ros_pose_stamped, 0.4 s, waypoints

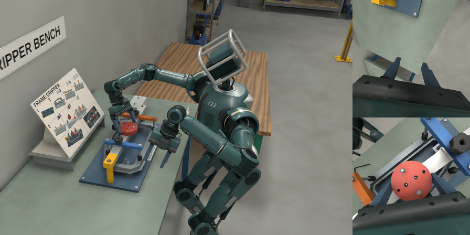R 502 -91 151, -25 36 -90, 82 57 0, 100. L 483 345 259, 40 4 -92, -82 46 -34, 55. Base. Camera 779 1351 1086, -30 -80 -51, -95 32 5
right_pose: {position: {x: 0.5020, y: -0.0909, z: 0.1505}, orientation: {x: -0.453, y: -0.862, z: -0.106, w: 0.199}}
right_gripper: {position: 0.0996}
left_pose: {position: {x: 0.4827, y: 0.3446, z: 0.2592}, orientation: {x: -0.511, y: 0.835, z: -0.088, w: 0.187}}
left_gripper: {position: 0.0555}
base: {forward: 0.0000, left: 0.0000, turn_left: 0.000}

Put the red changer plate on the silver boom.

right_pose: {position: {x: 0.5020, y: -0.0909, z: 0.1493}, orientation: {x: -0.458, y: -0.860, z: -0.104, w: 0.200}}
right_gripper: {position: 0.0896}
left_pose: {position: {x: 0.4822, y: 0.3445, z: 0.2595}, orientation: {x: -0.507, y: 0.837, z: -0.087, w: 0.185}}
base: {forward: 0.0001, left: 0.0001, turn_left: 0.000}
